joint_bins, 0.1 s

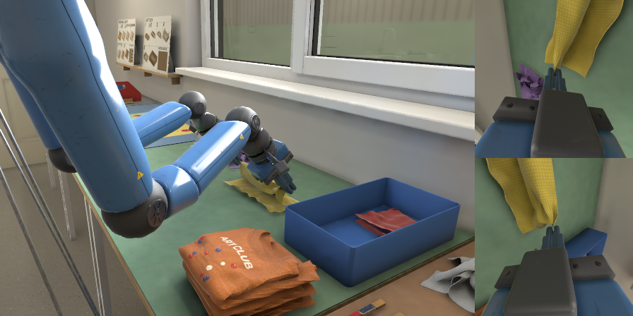R joints -25 13 95 -16 -74 -65, 609 -30 847, 62 0 -79, 79 1 62, 2. L joints 0 7 103 0 -73 -90, 609 215 848, 61 0 -79, -79 0 -61, 2. Torso joints 638. Base. Camera 41 -688 1209, 51 80 -32, 84 -54 0

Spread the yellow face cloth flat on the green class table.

130 133 126 131 124 125 2 128 134 126 128 123 128 4 128 128 128 128
